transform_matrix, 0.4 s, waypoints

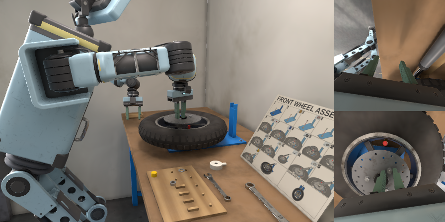R 492 26 155, 0 0 -100, -95 -31 0, 20. L 317 359 70, -9 -40 -91, 98 -19 -1, 57. Base. Camera 158 -994 449, 25 94 -25, 97 -26 -2
right matrix: 0.314 -0.949 -0.001 0.492 -0.949 -0.314 0.000 0.026 0.000 0.001 -1.000 0.155; gripper: 0.020
left matrix: 0.174 0.981 -0.086 0.317 0.898 -0.194 -0.396 0.359 -0.405 -0.009 -0.914 0.070; gripper: 0.057
base: 0.000 0.000 0.000

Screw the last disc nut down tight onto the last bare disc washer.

right matrix: 0.933 -0.360 -0.007 0.493 -0.360 -0.933 0.001 0.026 -0.007 0.002 -1.000 0.154
left matrix: 0.173 0.981 -0.087 0.317 0.898 -0.194 -0.396 0.360 -0.405 -0.009 -0.914 0.070
